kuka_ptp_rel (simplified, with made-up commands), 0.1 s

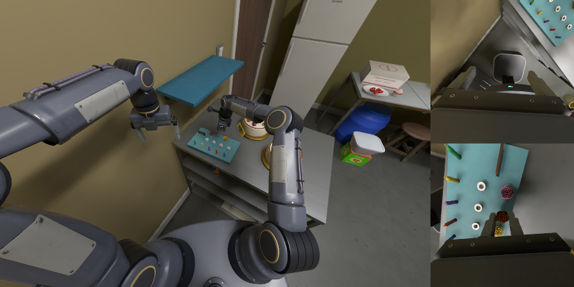R joints 3 61 20 55 -29 65 -54, 650 -115 71, 7 20 -98, 95 -31 0, 26. L joints -28 16 -5 87 -17 86 26, 424 138 309, 0 0 -100, 0 -100 0, 110. Torso joints 536. Base. Camera 50 -10 695, 63 -9 -77, -13 -99 0

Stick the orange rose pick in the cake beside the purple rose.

R: PTP_REL {A1 1.55, A2 -2.16, A3 0.70, A4 1.45, A5 0.24, A6 1.09, A7 -2.97}
R: GRIP(0.0)
